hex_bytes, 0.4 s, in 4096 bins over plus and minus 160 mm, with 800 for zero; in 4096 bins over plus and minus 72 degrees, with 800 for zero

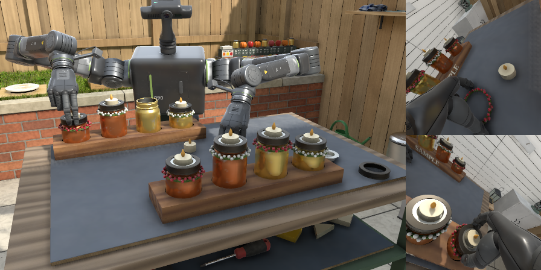R -375 314 962, 1 100 -2, 28 -2 -96, 67, tips 14 6 124, 24 88 125, 6 88 125, -10 41 59, -21 39 54. L 76 408 940, -1 100 -2, 37 2 93, 96, tips 15 12 123, 24 -106 124, 6 -107 126, -10 -40 67, -21 -39 60. Base. Camera 1290, 0 36 93, 100 0 0

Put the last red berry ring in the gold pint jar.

7F78088067FC7E8CCE76B80080080080080080080080080080180A7EF7FB8137E58008008008008008000008008008008008008007FF80A7F1800800800800800800800800800
